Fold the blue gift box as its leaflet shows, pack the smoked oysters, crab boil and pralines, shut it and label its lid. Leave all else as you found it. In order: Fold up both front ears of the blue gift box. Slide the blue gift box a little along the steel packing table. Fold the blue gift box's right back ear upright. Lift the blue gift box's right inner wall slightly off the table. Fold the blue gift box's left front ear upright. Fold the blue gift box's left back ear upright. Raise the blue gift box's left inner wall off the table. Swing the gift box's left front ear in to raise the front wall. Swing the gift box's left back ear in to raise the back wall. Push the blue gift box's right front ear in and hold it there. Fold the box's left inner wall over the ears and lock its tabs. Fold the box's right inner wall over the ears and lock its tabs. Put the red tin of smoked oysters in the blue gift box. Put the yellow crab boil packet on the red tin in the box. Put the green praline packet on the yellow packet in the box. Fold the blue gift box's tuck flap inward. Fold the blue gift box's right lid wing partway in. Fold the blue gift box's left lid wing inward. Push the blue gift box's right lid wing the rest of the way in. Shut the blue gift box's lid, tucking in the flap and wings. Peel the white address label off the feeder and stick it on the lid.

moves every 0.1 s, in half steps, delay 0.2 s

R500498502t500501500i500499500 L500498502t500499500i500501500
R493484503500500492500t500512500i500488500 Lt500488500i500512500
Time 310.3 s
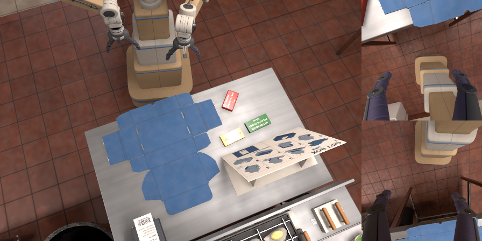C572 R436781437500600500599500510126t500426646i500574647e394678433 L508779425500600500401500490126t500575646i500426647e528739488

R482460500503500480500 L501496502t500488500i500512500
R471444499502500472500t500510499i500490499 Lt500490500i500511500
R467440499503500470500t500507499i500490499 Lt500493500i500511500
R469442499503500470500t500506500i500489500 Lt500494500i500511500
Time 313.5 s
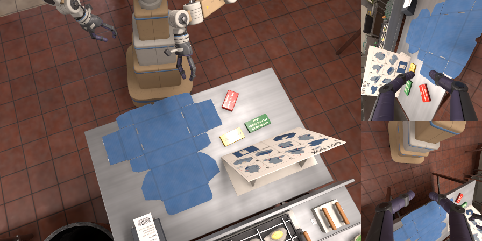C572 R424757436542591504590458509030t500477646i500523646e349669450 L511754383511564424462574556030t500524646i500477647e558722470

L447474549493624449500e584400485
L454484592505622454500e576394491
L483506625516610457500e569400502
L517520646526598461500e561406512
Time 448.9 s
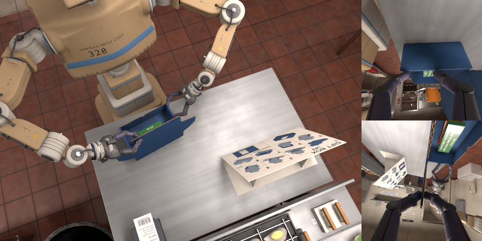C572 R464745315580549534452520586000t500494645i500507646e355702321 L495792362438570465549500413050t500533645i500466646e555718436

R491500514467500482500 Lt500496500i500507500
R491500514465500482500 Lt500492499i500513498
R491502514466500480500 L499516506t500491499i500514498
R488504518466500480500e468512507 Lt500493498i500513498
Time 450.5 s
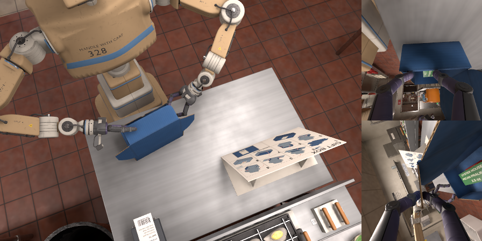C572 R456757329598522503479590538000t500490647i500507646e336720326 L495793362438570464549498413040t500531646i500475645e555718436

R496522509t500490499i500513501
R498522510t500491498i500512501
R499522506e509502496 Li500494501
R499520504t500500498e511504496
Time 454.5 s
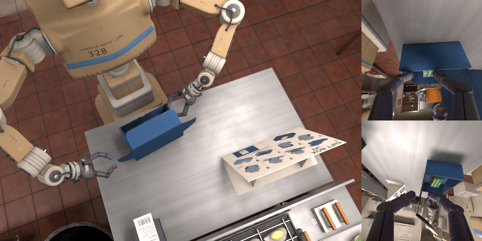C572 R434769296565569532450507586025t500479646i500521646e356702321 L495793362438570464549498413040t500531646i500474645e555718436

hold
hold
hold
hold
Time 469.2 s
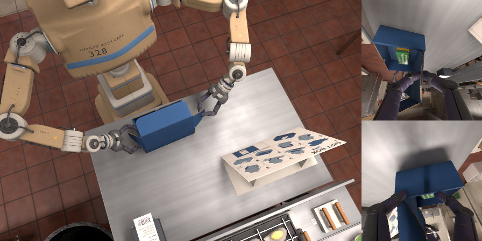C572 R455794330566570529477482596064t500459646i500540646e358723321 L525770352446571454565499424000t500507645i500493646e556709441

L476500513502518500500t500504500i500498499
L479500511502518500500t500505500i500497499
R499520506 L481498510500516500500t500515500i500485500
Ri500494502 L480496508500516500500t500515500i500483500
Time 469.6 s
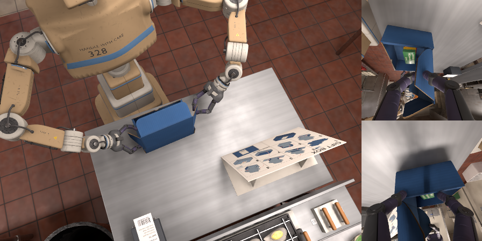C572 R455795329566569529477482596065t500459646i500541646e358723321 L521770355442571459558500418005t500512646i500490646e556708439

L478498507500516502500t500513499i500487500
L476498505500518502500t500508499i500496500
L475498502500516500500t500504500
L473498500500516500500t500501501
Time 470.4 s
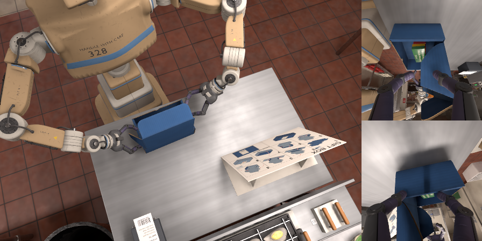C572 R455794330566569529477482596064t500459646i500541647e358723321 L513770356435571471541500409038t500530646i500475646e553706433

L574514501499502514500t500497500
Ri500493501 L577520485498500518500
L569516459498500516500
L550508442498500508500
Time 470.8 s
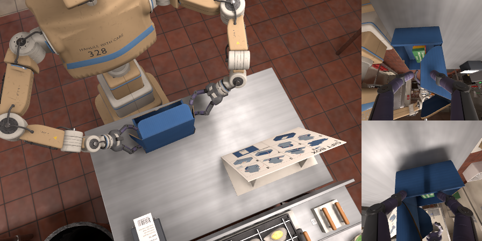C572 R455794330566569529477482596064t500459646i500540647e358723321 L523772356430565473538502408033t500525646i500476646e551709427

R497520503 L527500455
L506498483499500498500
hold
hold
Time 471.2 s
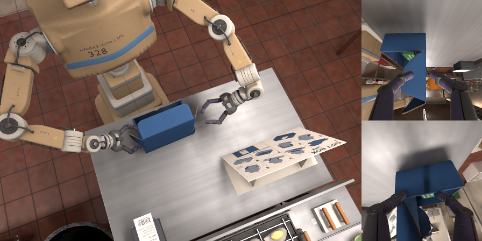C572 R455795329566569529477482596065t500459646i500541647e358723321 L533774347426561472537503407032t500525646i500476646e541714414

hold
hold
L500498502
L500498502
Ri500492501
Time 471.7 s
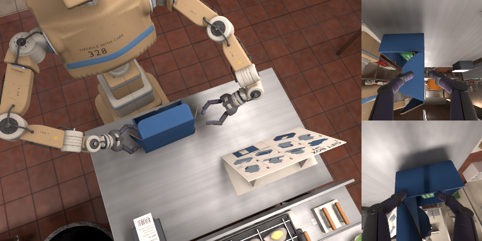C572 R455795330566569529477482596065t500459646i500541646e358723321 L533774347426562472538503407032t500525646i500476646e541713414

hold
hold
L473500502494498499500
L444500501490496498500t500495500i500504500
L433496495493498496500
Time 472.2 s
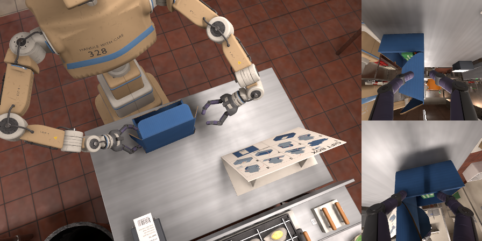C572 R455795330566569529477482596064t500459646i500541646e358723321 L531774346427561471538502408032t500525646i500476646e543713415

Ri500492502 L438496485t500495500i500504500
L449498480t500495500i500504501
L461498481t500495500
L469496484t500501500i500504500
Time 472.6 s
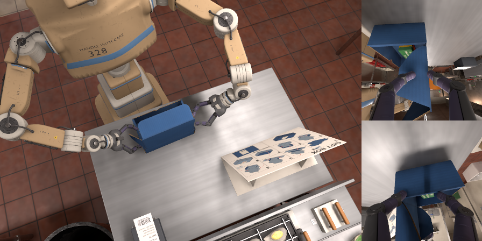C572 R455795330566569529477482596064t500459646i500540646e358723321 L520774344428562468539498408022t500518646i500480646e546713420

L470498489i500506499
L474498490i500507500
L478498491t500492498i500508497
L481498492i500507497
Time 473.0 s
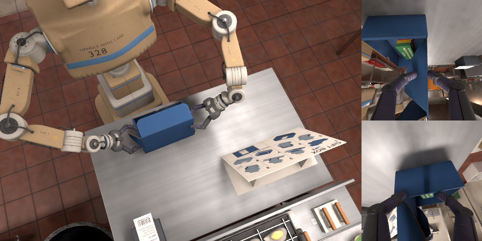C572 R455795330566569529477482596064t500459646i500541647e358723321 L515774341428562468539498408020t500520646i500483647e545714418

L483498494t500490497i500508496
L485498494t500492497i500508497
Ri500491501 L485496494t500492498i500508498
L489496495t500493498i500508498
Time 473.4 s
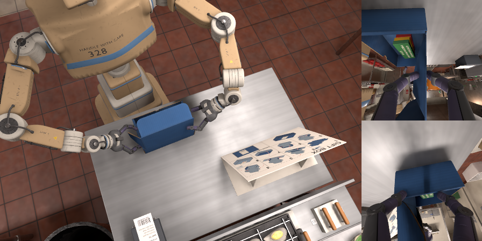C572 R455795330566569529477482596064t500459646i500541647e358723321 L512774339428562468539498408008t500514645i500489644e544714417

Lt500492498i500507498
Lt500492497i500509497
Lt500491496i500510496
Lt500490496i500512495
Lt500489496i500513495
Rt500501500 Lt500488495i500514494
Lt500491496i500511495
L497498503t500497499i500504499
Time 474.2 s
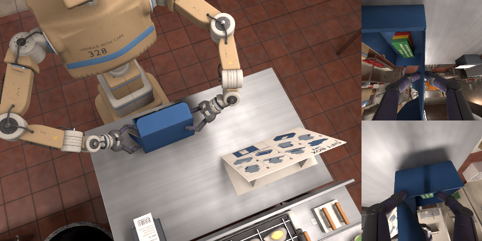C572 R455795330566569529477482596064t500459646i500540647e358723321 L511774338428562468539498408003t500511645i500492644e543714416

L501498504t500501500i500499500
L505498505t500503500i500497500
L509498506t500505500i500495500
L514498509t500517500i500481501
L519498515t500529499i500467500
L524498520t500526499i500466499
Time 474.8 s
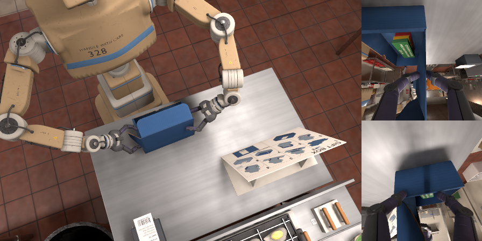C572 R455795330566569529477482596064t500459646i500540647e358723321 L512774339428562468539498408015t500518646i500486645e544714416

R497516503t500506500i500490500 L529498525t500511500i500472498
R484504498t500512500i500487500 L544498531t500500501i500494501
R467490490t500512500 L559502538i500506502
R446478475492498500500t500511500i500488500 L556512552i500510502
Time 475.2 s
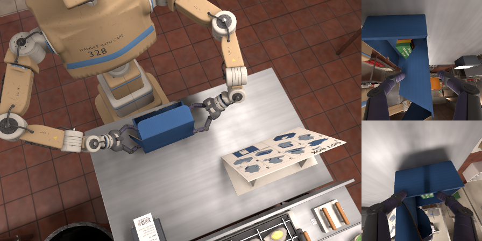C572 R455795330566570529478482596062t500461646i500540647e357722321 L518774342428562468539498408076t500543645i500450645e546713420

R440464466493496494500t500505500e449468507 L538526566t500499500
R458450459491490488500t500503500i500495500e464468504 L518542574502498499500
R486436456488484483500t500506498i500490497e485472501 L505548567506496499500
R507428452484480480500t500501500i500497500 L488548542513490497500
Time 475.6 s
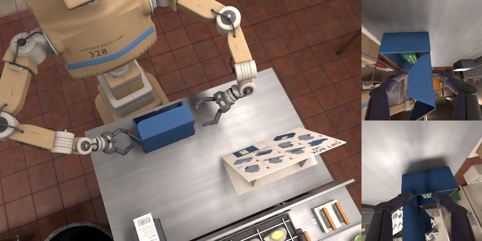C572 R445790324567570527476486596036t500474646i500527647e347717322 L528778353428562468540498408065t500541646i500459647e552714429

R517430455486480480500t500506499i500492498 L472542514521486497500
R525450473489486485500t500498501i500502501 L460538497528484496500
R530470493494492492500i500503501 L458534488528482496500
R521486505 L469520491517488496500
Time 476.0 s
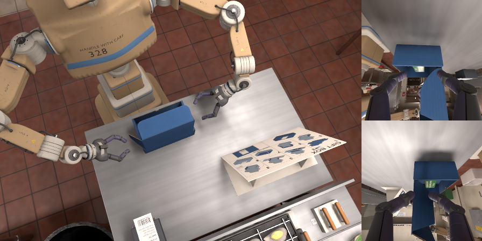C572 R447776314572563529462500593024t500479645i500520645e348713322 L525788360432566469547507412064t500541646i500459647e553719432

R509494506500500498500
hold
R498498501
L500498502
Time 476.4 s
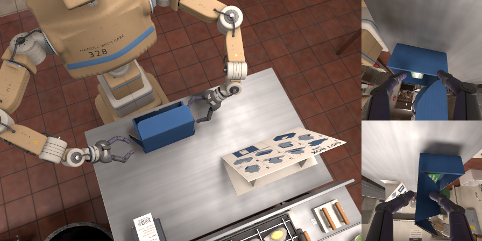C572 R451774314573562530460502592031t500476646i500524647e351713321 L521792358435571472553516416064t500541646i500459647e552720431

hold
R498500501
hold
R498498501
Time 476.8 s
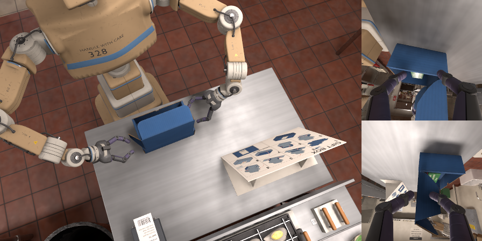C572 R450774314573561530461502592031t500476646i500524647e350713321 L521792358435571472553515416064t500541646i500459647e552720430

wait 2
R499498504 L487500493
R503498505500502500500 L477504482500502500500
R503498505 L477510484500504500500
R503498505500502500500 L485516492
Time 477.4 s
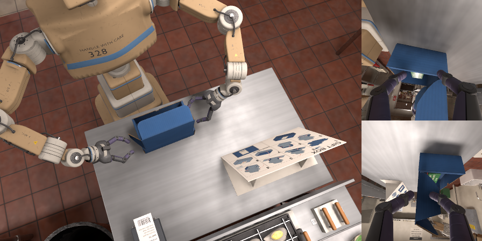C572 R450774314573562530461502592031t500476646i500524647e350713321 L520793357435571472552515416064t500541646i500459647e551721428

R505498505500502500500 L492518498
R510496509500502500500 L498522501
R533498516 L497522503i500502501
R558498524t500505500i500495500 Li500503501
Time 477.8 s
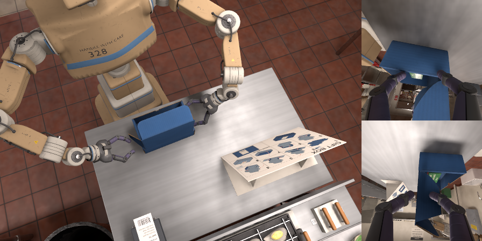C572 R452774315573562529462502593031t500476646i500524647e351713321 L517794355434570473551516415066t500541646i500458646e549722425

R562498523 L497520505499500496500t500496500i500507501
R551496520t500505500i500495500 Lt500492499i500513500
R536496514t500505500i500495500 Lt500488498i500520499
R530496511t500501500i500495500 Li500518499
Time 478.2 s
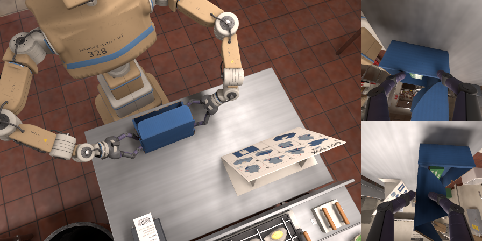C572 R462774318573562529462502593024t500480646i500521646e360714320 L517795355433569474550518416066t500540646i500457645e549722424

R527496508i500495500 Lt500494500i500515500
R524496510t500506497i500492497 Lt500498500i500512500
R521498507t500507498 Lt500500501i500510501
R519498506t500508498i500493497 Lt500502500i500508501
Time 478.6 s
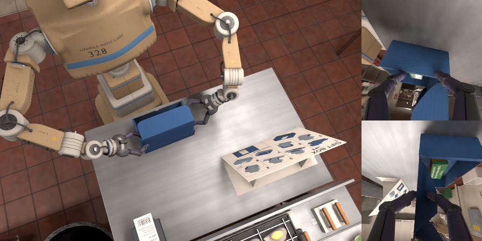C572 R468774320573562529462502593017t500482646i500516646e365715320 L517795355433569474551518416061t500535645i500458645e549722425

R517496506i500493498 Li500507501
R515496506t500506498i500493498 Lt500503500i500506501
R511496505t500506498i500492498 Lt500503501
R505496503t500507498i500492498 Li500505502
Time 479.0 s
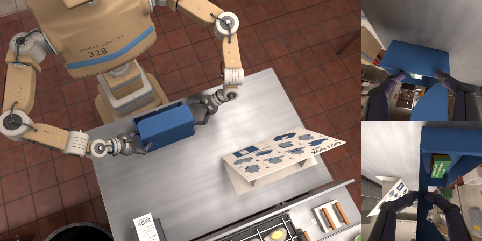C572 R471774321573562529462502593008t500487645i500511644e368715320 L517795355433569474551518416061t500535645i500458645e549722425

Rt500507498i500492498 Lt500504501i500504502
Rt500508498i500491497
Rt500509497i500488496
Rt500510496i500487495
Rt500511495i500485493
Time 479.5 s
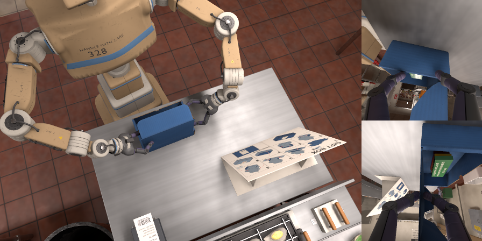C572 R472774321573562528463502593002t500490645i500509644e368715320 L517795355433569474551518416063t500537646i500457645e549722425

Rt500509496i500488495
R498496501t500503499i500496499
R494496501t500499500i500501500
R492498498t500497500i500503500
R488498497t500495500i500505500
R482498496t500482500i500518500
R476498497t500475499i500526500
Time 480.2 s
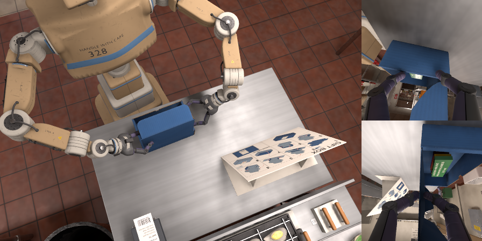C572 R471774321574561529462502593010t500486645i500513645e367715320 L517795355433569474551518416064t500538646i500457645e549722424

R470498495t500481500i500526500
R464498496t500494500i500519499 L497516505
R445498489i500508500 L498502508t500503500i500503501
R432496484502502500500i500496501e446492504 L499486512494504492500t500504500i500501501
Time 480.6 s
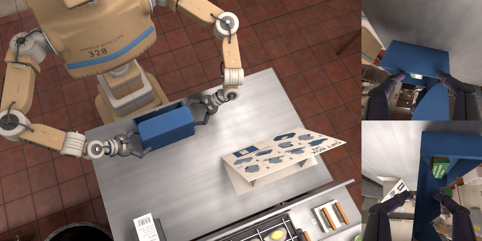C572 R466774320574562528463502593059t500463645i500539646e362715320 L517795355433569474551518416064t500538646i500457645e549722424

R442492482511504498500i500492501e458492505 L491480521486510491500t500504500i500499501
R464484487521504499500i500492501e480502506 L483478529481516492500i500498501
R485480492531506497500e500512500 L480482534479520493500t500502500
R497480495538508496500e509520498 L480488534479522493500
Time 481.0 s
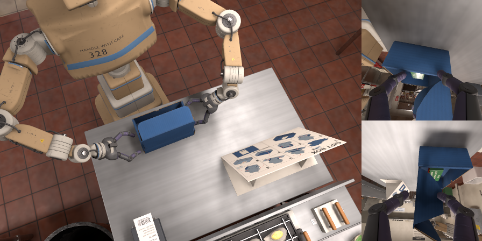C572 R455773316575560530464498593057t500464646i500538646e352714321 L516792357435571474548512413067t500542646i500458646e552720430

R503480497538508496500 L487492522487514495500
R502480499538508496500
R503478497538508496500
R502478499538508496500
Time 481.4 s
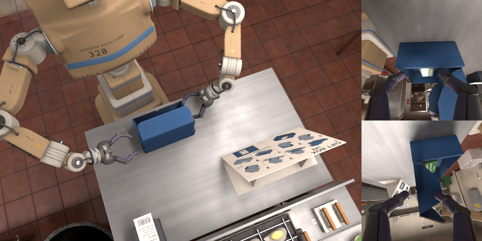C572 R454769315577549540469474592054t500464646i500535647e353718321 L513791362435571473538500407070t500544646i500457647e554719435

R504478499536508496500 L497498503
R504478499538510495500
R502478499538510495500
R500480498538510496500
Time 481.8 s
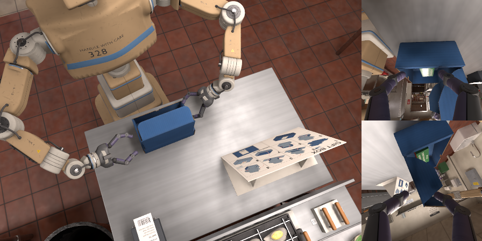C572 R455764314581536547473451583054t500464646i500535647e354723321 L513791362435571473538500407070t500544646i500457647e554719435

R502480499538508496500
R502478499538508496500
R502478499538508495500
R502480499534508496500
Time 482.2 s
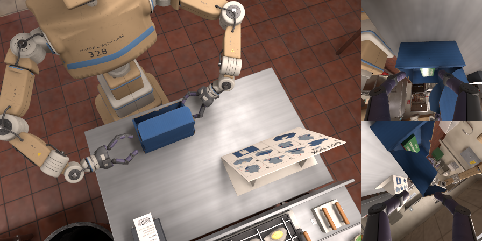C572 R456760313585520549477431568054t500464646i500535647e354729322 L513791362435571473538500407070t500544646i500457647e554719435

R502486500523506497500
R500492502
hold
hold
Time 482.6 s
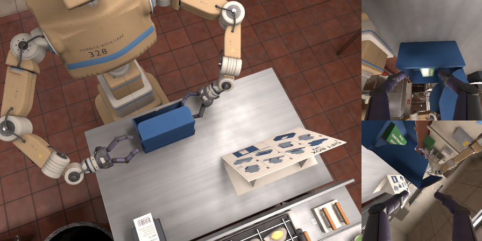C572 R457757313588509548479419554054t500464646i500535647e353734324 L513791362435571473538500407070t500544646i500457647e554719435

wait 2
R499498506
hold
R499496504
hold
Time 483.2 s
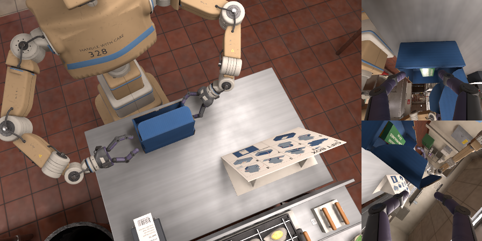C572 R457757313588508547479419554054t500464646i500535647e353734324 L513791362434571473538500407070t500544646i500457647e554719435

hold
R541498518 L500506502
R581498531502500500500 L500516502
R596498539504500501500 L499520504
R586500538 L499518504
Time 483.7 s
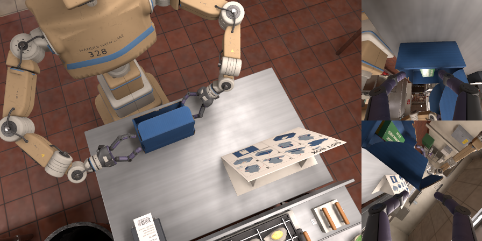C572 R465757316587508548478418554053t500464646i500535647e359735323 L513792362434571474538500407070t500544646i500457647e554720435

R567506540 L499520504
R544510539t500504501i500497500 Lt500500501
R523512532491500496500t500504500i500493499
R509512525478500491500i500497500 L499520506t500501501
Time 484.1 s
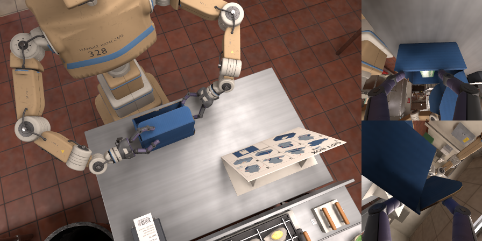C572 R479758324587508548479418553052t500465646i500534647e369738324 L513793362434570473538500407070t500543645i500456646e554721434

R497512520470500489500 Li500502501
R494510517466500488500 Lt500502501
R494510515464500486500t500504499i500492498 Li500503501
R495508513464500486500t500510498i500483496
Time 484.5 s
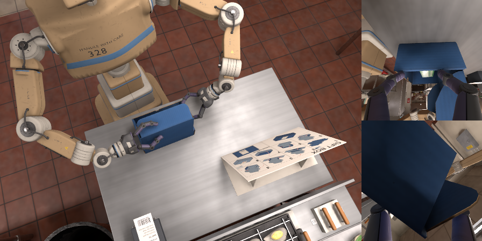C572 R480761328588510546473431567048t500468646i500533647e367739325 L513792362434570473538500407070t500542646i500456646e554721434

R494510515464500486500t500514496i500476493
R495510513464502486500t500510498i500480495 Lt500503500i500503501
R493512513466502488500t500509498i500482494
R491512512466500488500t500509497i500484494 Li500504501
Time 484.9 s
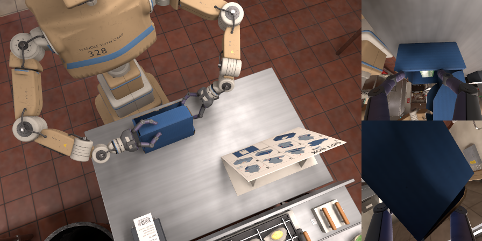C572 R479763330589512543467454582027t500478643i500522645e364739325 L513792362434569472538500407070t500543646i500456646e554721434

R490514518464500487500t500511497i500482494
R486518525466500486500t500507499i500488497e482498500
R482520533464500487500t500503500i500493499e477500501 Lt500503501i500504502
R482522535465500490500t500500501i500497500e477504503
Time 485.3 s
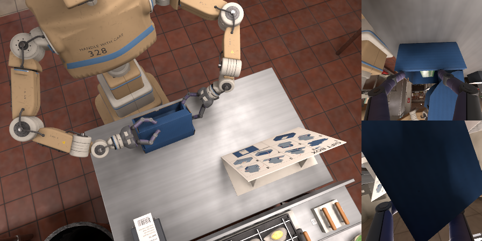C572 R478765334591513540463479591020t500482643i500518644e361739325 L513792362433569473538500407070t500543646i500456646e554721434

R485524538465500492500t500498501i500499500e481506504
R487526536464500494500t500498501i500499500e485504503
R490526533464500498500t500498501i500501500e487498501 Li500503501
R495526532463502502500t500498500i500501500e494494499
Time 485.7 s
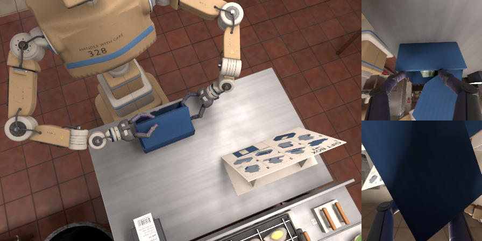C572 R475769341592516536463505593025t500479645i500521646e357739325 L513792362433570473537500407070t500544646i500457647e554721434

R497526532462504504500t500499500
R499524531466504506500i500499500
R499516520476502505500i500499500
R502506509t500503500i500497500
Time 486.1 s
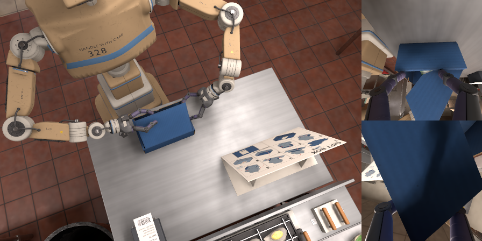C572 R474774347592526528465528589032t500475646i500524646e355738325 L513792362433570473538500407070t500544646i500457647e554721434

Rt500504499i500494499 Li500503500
Rt500505499i500493499
R503502503498500501500t500503499i500495499
R504512511485504503500t500502500i500496500 Lt500503500
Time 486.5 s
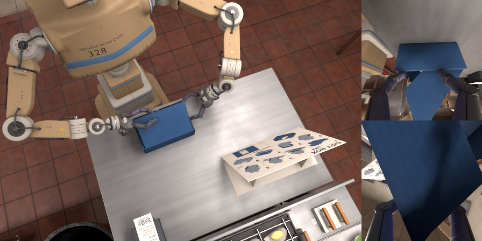C572 R474775348592528527464532588032t500476646i500524646e356738325 L513792362434570473538500407070t500543646i500457647e554721434

R503522521472508504500t500501500i500497500
R504530526464508504500i500498500
R504532526462508504500
R503536523463508502500t500501500i500498500
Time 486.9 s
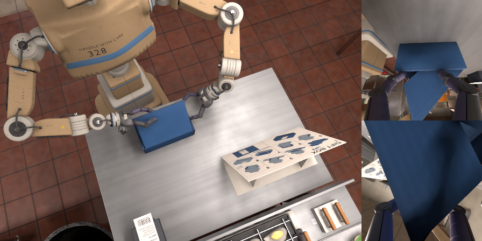C572 R474779351592534518467545583033t500475646i500525647e357740325 L513792362434570473538500407070t500544646i500457646e554721434

R501536521466508498500i500499500
R500534518474506498500t500501500i500499500 Li500504501
R499528514t500500499i500500499
R498518510507500504500t500501500i500499500
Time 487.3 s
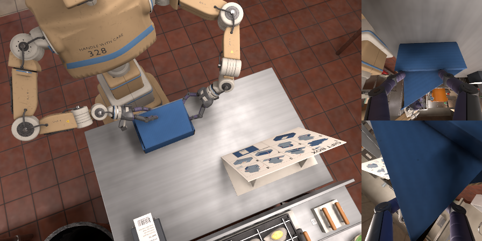C572 R474786355593536506471564572035t500474646i500526647e358747328 L513792362434570473538500407070t500544646i500457646e554721434

R498510508522500509500t500499500i500501500
R498504508534500514500t500498500i500502500
R500502510538500515500t500492500i500507500e511474486
R497502512538500515500t500491499i500507499
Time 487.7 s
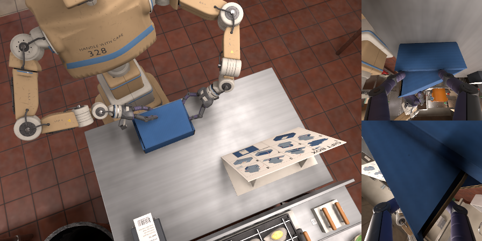C572 R473789357591541511468550580043t500470646i500530647e359746328 L513792362433570473538500407070t500544646i500457646e554721434

R497504514536500514500i500505500 Li500504502
R495506513535500516500t500496500 Lt500503501
R495508513536500514500t500499500
R495516511530500513500
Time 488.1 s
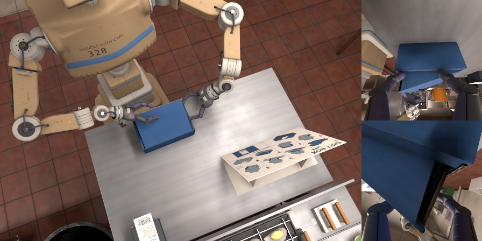C572 R472790359587545521464528589058t500461646i500536647e360743326 L513792362433569473537500407070t500544646i500457647e554721434

R496522509524498510500t500502500 Li500504501
R496530507515498508500t500505500
R496530507t500508500 L499518504
R496512507t500510500 L501504504
